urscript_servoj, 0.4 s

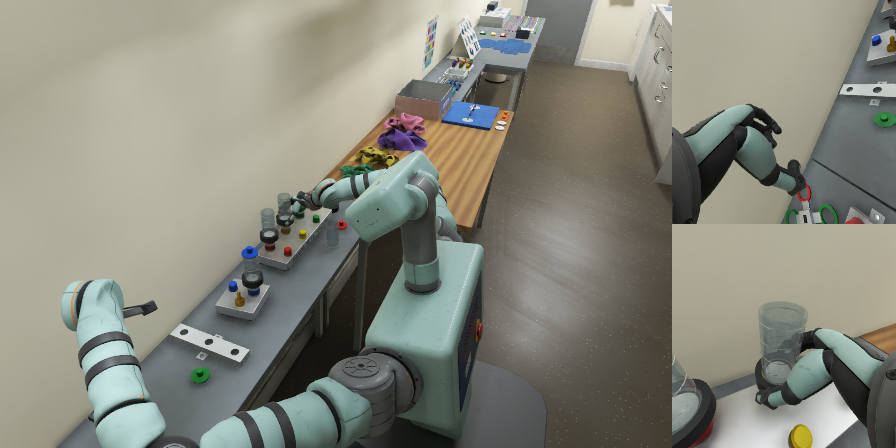R joints 60 89 -66 90 59 -31 117, 625 -461 899, 47 43 -77, 67 -74 0, 59, tips 16 4 104, 24 74 106, 5 76 105. L joints 90 84 -59 95 119 -78 32, 575 295 1077, 0 0 -100, -90 44 0, 29, tips 13 -11 91, 13 -68 92, 5 -36 62. Torso joints 195. Base. Camera -52 687 1764, 33 -76 -56, -91 -40 2
servoj([1.0505, 1.5469, -1.1603, 1.5717, 1.0340, -0.5412, 2.0352]) # right
rq_move(69) # right
set_thumb([0.016, 0.004, 0.104]) # right
set_index([0.024, 0.074, 0.106]) # right
set_middle([0.005, 0.076, 0.105]) # right
servoj([1.5732, 1.4601, -1.0300, 1.6635, 2.0734, -1.3647, 0.5514]) # left
rq_move(164) # left
set_thumb([0.013, -0.011, 0.091]) # left
set_index([0.013, -0.068, 0.092]) # left
set_middle([0.005, -0.036, 0.062]) # left
set_torso([0.195])
set_base([0.000, 0.000, 0.0000])

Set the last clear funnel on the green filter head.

servoj([1.0503, 1.5453, -1.1610, 1.5701, 1.0346, -0.5411, 2.0348]) # right
rq_move(33) # right
set_thumb([0.013, -0.002, 0.104]) # right
set_index([0.018, 0.079, 0.105]) # right
set_middle([0.003, 0.082, 0.105]) # right
servoj([1.5720, 1.4591, -1.0305, 1.6628, 2.0726, -1.3637, 0.5509]) # left
rq_move(165) # left
set_thumb([0.013, -0.010, 0.091]) # left
set_base([0.000, 0.000, 0.0001])
